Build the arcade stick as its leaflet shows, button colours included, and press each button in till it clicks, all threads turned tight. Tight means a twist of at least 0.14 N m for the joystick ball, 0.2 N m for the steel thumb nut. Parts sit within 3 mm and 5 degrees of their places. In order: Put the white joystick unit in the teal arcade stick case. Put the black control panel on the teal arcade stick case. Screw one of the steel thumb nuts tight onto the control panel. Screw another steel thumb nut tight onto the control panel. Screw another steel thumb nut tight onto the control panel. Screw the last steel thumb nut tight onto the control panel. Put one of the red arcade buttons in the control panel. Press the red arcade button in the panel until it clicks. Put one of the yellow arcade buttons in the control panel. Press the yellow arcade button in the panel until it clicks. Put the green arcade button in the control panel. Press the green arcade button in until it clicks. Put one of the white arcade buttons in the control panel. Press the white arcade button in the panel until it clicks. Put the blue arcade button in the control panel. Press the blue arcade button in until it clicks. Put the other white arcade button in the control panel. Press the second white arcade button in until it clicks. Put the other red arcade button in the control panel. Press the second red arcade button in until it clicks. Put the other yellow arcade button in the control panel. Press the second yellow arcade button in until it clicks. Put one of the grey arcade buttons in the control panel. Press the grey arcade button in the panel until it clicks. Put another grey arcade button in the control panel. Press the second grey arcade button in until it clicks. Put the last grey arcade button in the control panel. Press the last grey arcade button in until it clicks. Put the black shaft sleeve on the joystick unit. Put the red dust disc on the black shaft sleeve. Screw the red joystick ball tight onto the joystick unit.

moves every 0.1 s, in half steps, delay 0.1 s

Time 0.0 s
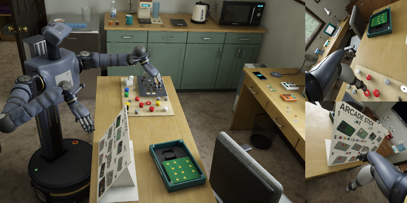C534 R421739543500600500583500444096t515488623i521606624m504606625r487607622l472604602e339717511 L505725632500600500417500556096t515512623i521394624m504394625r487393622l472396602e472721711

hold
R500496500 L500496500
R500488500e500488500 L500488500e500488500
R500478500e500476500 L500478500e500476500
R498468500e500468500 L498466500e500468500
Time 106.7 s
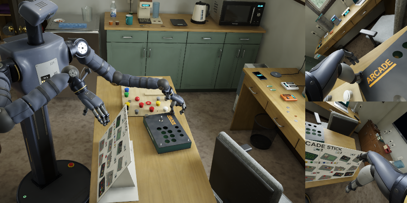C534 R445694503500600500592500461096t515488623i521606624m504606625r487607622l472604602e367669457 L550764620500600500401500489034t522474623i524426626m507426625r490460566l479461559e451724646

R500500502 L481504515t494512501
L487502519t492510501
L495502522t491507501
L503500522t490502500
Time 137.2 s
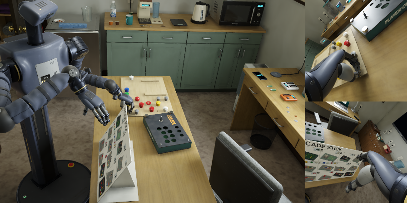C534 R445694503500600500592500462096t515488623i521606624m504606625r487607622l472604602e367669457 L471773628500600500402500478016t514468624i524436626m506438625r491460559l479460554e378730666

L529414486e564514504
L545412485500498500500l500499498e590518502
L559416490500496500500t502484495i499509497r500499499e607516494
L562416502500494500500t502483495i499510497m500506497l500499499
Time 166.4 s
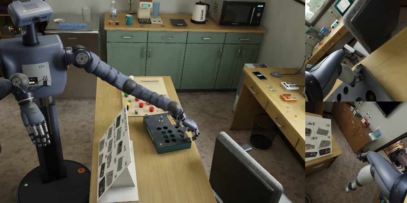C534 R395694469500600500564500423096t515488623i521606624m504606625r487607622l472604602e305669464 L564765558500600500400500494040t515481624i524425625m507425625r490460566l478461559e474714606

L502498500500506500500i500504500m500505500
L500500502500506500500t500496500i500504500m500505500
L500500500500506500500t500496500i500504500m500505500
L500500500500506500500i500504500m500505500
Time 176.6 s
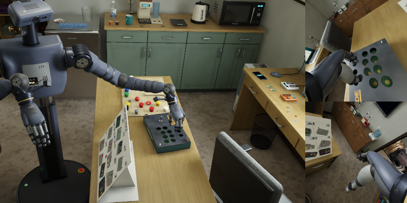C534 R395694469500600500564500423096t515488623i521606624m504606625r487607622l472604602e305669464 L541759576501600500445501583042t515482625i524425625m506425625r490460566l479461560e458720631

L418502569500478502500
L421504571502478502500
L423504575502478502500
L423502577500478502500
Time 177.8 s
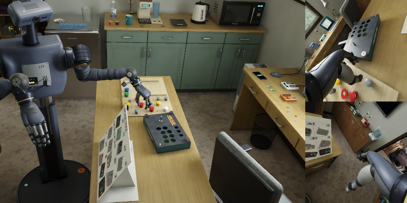C534 R395694469500600500564500423096t515488623i521606624m504606625r487607622l472604602e305669464 L494759627500600499412501548042t515482625i524425625m506425625r490460566l479461560e397723651

L444500591500478500500e429452518
L444504591500478502500e432426536
L444508591500478502500e438412538
L449520585500478500500e448416531
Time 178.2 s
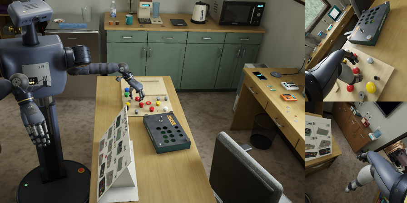C534 R395694469500600500564500423096t515488623i521606624m504606625r487607622l472604602e305669464 L482759646500600500406500533042t515482625i524425625m506425625r490460566l479461560e381713655

L455530573500482500500e463432522
L469536550500490500500e481464511
L484534525e494490502
L493524510
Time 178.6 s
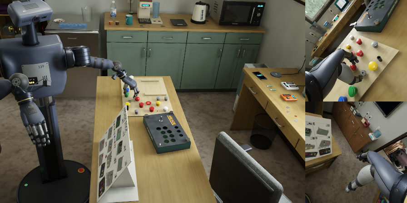C534 R395694469500600500564500423096t515488623i521606624m504606625r487607622l472604602e305669464 L473765662500600500402500521042t515482625i524425625m506425625r490460566l479461560e373700660

hold
hold
hold
L502518500t500495500i500505500m500505500e506500504
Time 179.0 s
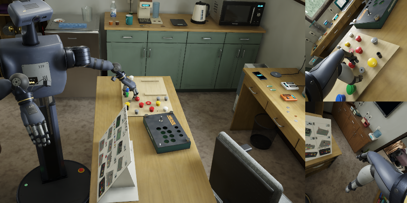C534 R395694469500600500564500423096t515488623i521606624m504606625r487607622l472604602e305669464 L472768663500600500402500521042t515482625i524425625m506425625r490460566l479461560e373700659

L504536500e514502507
L504538500t500495500i500505500m500505500e514502507
L502530500t500495500i500505500m500505500e510502505
L500520500t500495500i500505500m500505500e506500502
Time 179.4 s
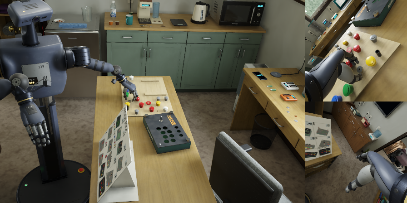C534 R395694469500600500564500423096t515488623i521606624m504606625r487607622l472604602e305669464 L473774663500600500402500521033t515478625i524429625m506430625r490460566l479461560e375700660

L498510500t500495500i500505500m500505500e502500500
Lt500495500i500505500m500505500
Lt500495500i500505500m500505500
Lt500495500i500505500m500505500
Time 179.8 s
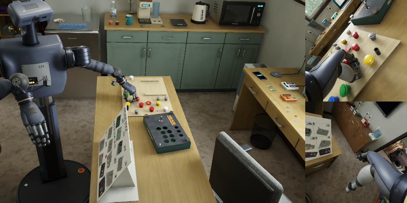C534 R395694469500600500564500423096t515488623i521606624m504606625r487607622l472604602e305669464 L472776663500600500402500521022t515472625i524435625m506435625r490460566l479461560e376700661

Lt500500499i500503500m500501500
Lt500492498i499502499m500503499
Lt501485495i499505498m500505497r500500497l501499498
Lt502480494i499507497m500508496
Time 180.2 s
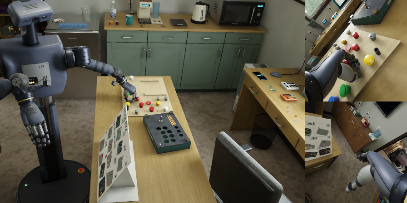C534 R395694469500600500564500423096t515488623i521606624m504606625r487607622l472604602e305669464 L473776663500600500402500521019t515472625i524438626m506438626r490460566l479461560e376700661

Ll501500497
Li499509497m499509496r500500497l500500497
Lt501483495
Lr500500497l500500498
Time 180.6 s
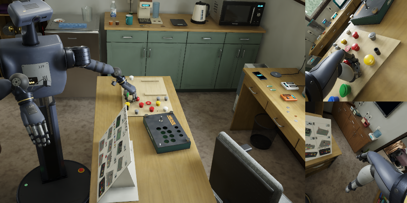C534 R395694469500600500564500423096t515488623i521606624m504606625r487607622l472604602e305669464 L473776663500600500402500521016t515469624i524438625m506438625r490460563l479461557e376700661

Lt502484495m500507497r500500497l501499498
L502500500e495524486
Lr500499497l500499498e490546467
Le490556459
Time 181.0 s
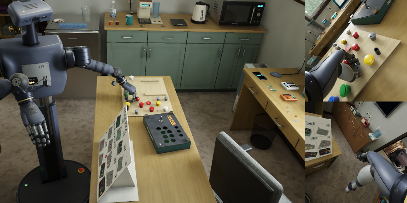C534 R395694469500600500564500423096t515488623i521606624m504606625r487607622l472604602e305669464 L473776663500600500402500521015t515469624i525438625m506439624r490460559l479460554e376702660

Le495556458
Li497509497m500506498r499499499l500499498e499554458
hold
hold
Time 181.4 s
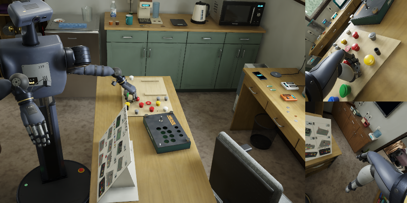C534 R395694469500600500564500423096t515488623i521606624m504606625r487607622l472604602e305669464 L473776663500600500402500521015t515469624i525438625m506439624r490459557l479459552e375714651

Lr500499499
hold
hold
L504474496e497478518
L515450489e502450540
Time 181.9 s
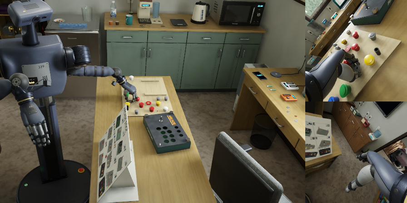C534 R395694469500600500564500423096t515488623i521606624m504606625r487607622l472604602e305669464 L473776663500600500402500521016t515469624i524438625m506439625r490458556l478459551e375715650

L536440472500508500500e524428564
L559446454500518500500e549454555
L576462439500526500500e571514522
L584478429500528500500e583564489
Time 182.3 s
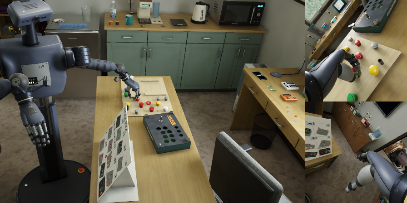C534 R395694469500600500564500423096t515488623i521606624m504606625r487607622l472604602e305669464 L480765657500600500404500527016t515469624i524438625m506439625r490458556l478459551e380704660

L581488423500528500500e587566481
L575492418500524500500e587540491
L564494412500522500500e580522499
L556494405500522500500
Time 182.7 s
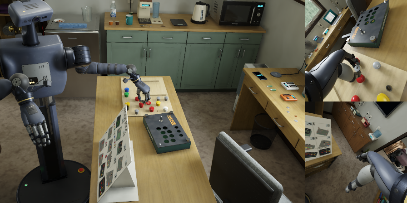C534 R395694469500600500564500423096t515488623i521606624m504606625r487607622l472604602e305669464 L497762641500600500411500545016t515469624i524438625m506439625r490458556l478459551e398715658

L548494399500526500500
L543494394500532498500
L537494394498534498500
L533492394498532500500
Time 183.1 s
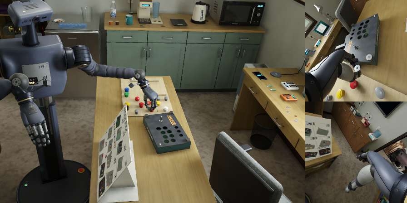C534 R395694469500600500564500423096t515488623i521606624m504606625r487607622l472604602e305669464 L507761620500600501421499562016t515469624i524438625m506439625r490458556l478459551e414717658

L529492392500530500500
L527494391500530500500
L525494391498530500500
L523494391498528500500
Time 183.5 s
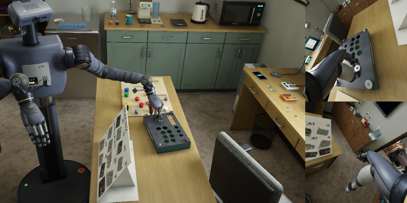C534 R395694469500600500564500423096t515488623i521606624m504606625r487607622l472604602e305669464 L514760597500600500438500578016t515469624i524438625m506439625r490458556l478459551e431718653

L523494389500526500500
L523494389500526500500
L523492391498528498500
L521494393498528498500
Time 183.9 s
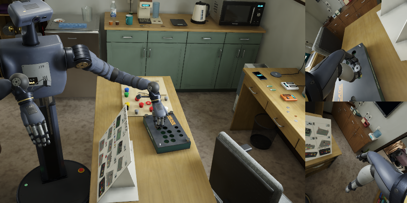C534 R395694469500600500564500423096t515488623i521606624m504606625r487607622l472604602e305669464 L519759573499600501455499589016t515469624i524438625m506439625r490458556l478459551e449718644

L520496397500530500500
L518500407500530500500
L514504429498518500500
L509510450
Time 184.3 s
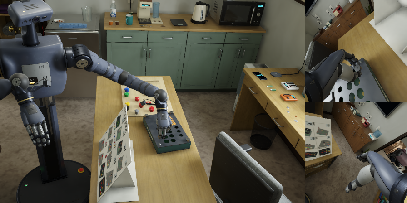C534 R395694469500600500564500423096t515488623i521606624m504606625r487607622l472604602e305669464 L523758551500600501476499597016t515469624i524438625m506439625r490458556l478459551e464714631

L504508474
hold
hold
hold
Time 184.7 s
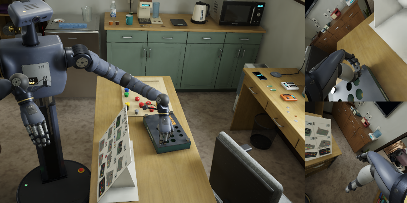C534 R395694469500600500564500423096t515488623i521606624m504606625r487607622l472604602e305669464 L524760545500600500478500598016t515469624i524438625m506439625r490458556l478459551e467715626

L496502500
L492504500
L492506502
L496506502
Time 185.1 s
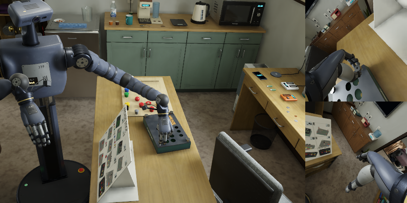C534 R395694469500600500564500423096t515488623i521606624m504606625r487607622l472604602e305669464 L524760545500600500478500597016t515469624i524438625m506439625r490458556l478459551e467715626

L500508500
L500510500
L500512500
L498512500
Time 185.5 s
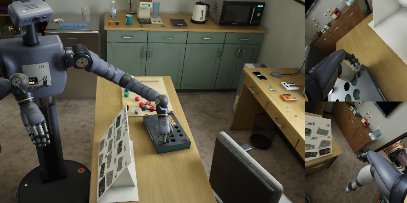C534 R395694469500600500564500423096t515488623i521606624m504606625r487607622l472604602e305669464 L523762545500600500478500597016t515469624i524438625m506439625r490458556l478459551e466716626

L500512500
L500510500
hold
hold
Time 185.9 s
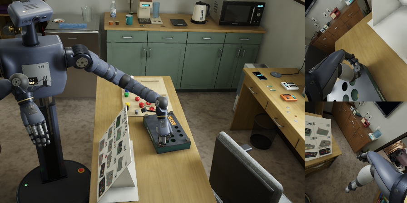C534 R395694469500600500564500423096t515488623i521606624m504606625r487607622l472604602e305669464 L523765545500600500478500598016t515469624i524438625m506439625r490458556l478459551e466717626

Lt501492498i499505499m500503499
Lt500501500i500501500m500501500
L500498500t500502500i500498500m500498500
L500498498t500502500i500497500m500497500
L502498492t500503500i500496500m500496500
L505498484t500507500i500492500m500491500r500501502l500501501
L505498478t500510499i500491500m500490500r500503503l500502505
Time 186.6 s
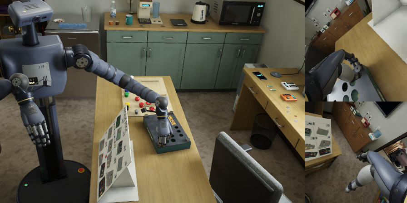C534 R395694469500600500564500423096t515488623i521606624m504606625r487607622l472604602e305669464 L523764544500600500478500597023t515473625i524435625m506436625r490458556l478459551e466717625

L505502480t500507499r500502506
L511502487t500503499
L515500491m501498501r500500503
L517500491t498495500r500500502l501500502
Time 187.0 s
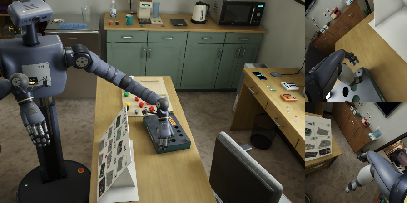C534 R395694469500600500564500423096t515488623i521606624m504606625r487607622l472604602e305669464 L525765541500600500478500597046t516487624i524426625m506426625r490460561l478461556e468717622

L515500487t498493500r500500502
L509500481t498490500r500500502
L503498478t500489500r500500502l500500502
L495500478t502488500r500500502
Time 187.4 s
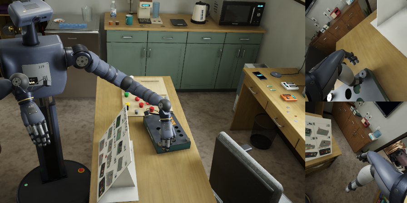C534 R395694469500600500564500423096t515488623i521606624m504606625r487607622l472604602e305669464 L528765538500600500478500597048t512489624i524426625m507425626r490460564l479461557e469716618

L489500481t505489500l500500502
L483500487500500500500t506491499
L478500493t507495500
L478502503t506500500
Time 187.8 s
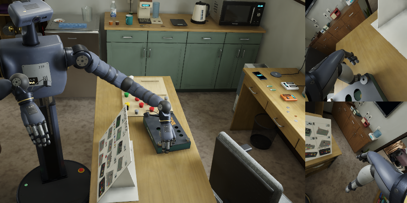C534 R395694469500600500564500423096t515488623i521606624m504606625r487607622l472604602e305669464 L527764535500600500478500598035t511476624i524426625m507425626r490460566l479461559e470717616

L483502509t504502500
L487502515t502505501
L491502519t502508501
L495502522t500511502
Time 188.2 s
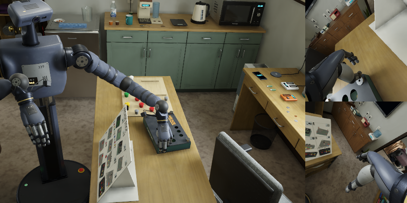C534 R395694469500600500564500423096t515488623i521606624m504606625r487607622l472604602e305669464 L523764535500600500478500598030t518470623i524426625m507425626r490460566l479461560e468717619

L503502524t498514502
L511504523t495516502
L517504521t492518502
L521504515t489518501
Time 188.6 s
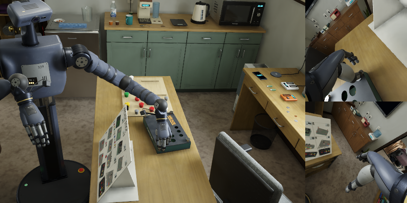C534 R394694469500600500564500423096t515488623i521606624m504606625r487607622l472604602e305669464 L522764538500600500478500598032t525472623i524426625m507425626r490460566l479461560e467717622

L526504508t488515501
L524502493t486505499
L515500485t494497500
L507498482t500492500
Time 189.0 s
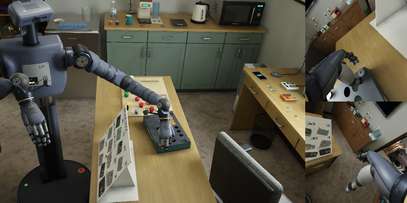C534 R395694469500600500564500423096t515488623i521606624m504606625r487607622l472604602e305669464 L527765540500600500478500597050t514491625i524426625m507425626r490460566l479461560e469716620

L501498480t504491500
L495500482t505491500
R500500500 L489500481t506490500
L483500485t508490500
